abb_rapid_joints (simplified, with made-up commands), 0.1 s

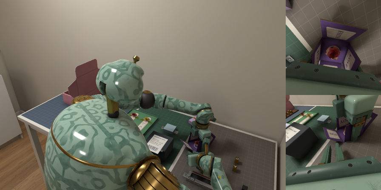R joints 47 50 -54 124 -133 47 -14, 479 -69 40, 40 76 -52, 88 -47 0, 15. L joints 94 -3 -90 54 -128 103 6, 582 -27 12, 0 -1 -100, -32 -95 1, 81. Torso joints 248. Base. Camera -163 -506 779, 53 69 -49, 80 -61 1
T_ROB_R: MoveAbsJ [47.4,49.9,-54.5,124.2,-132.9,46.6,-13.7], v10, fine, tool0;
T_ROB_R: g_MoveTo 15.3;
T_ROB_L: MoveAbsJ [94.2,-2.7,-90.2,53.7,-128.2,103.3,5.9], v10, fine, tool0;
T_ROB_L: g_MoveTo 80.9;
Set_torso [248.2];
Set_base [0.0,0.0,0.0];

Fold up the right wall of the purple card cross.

T_ROB_R: MoveAbsJ [47.3,49.8,-54.3,123.7,-133.0,46.5,-13.6], v20, fine, tool0;
T_ROB_L: MoveAbsJ [93.8,-2.7,-90.0,53.5,-127.9,103.1,5.8], v20, fine, tool0;
T_ROB_L: g_MoveTo 76.5;
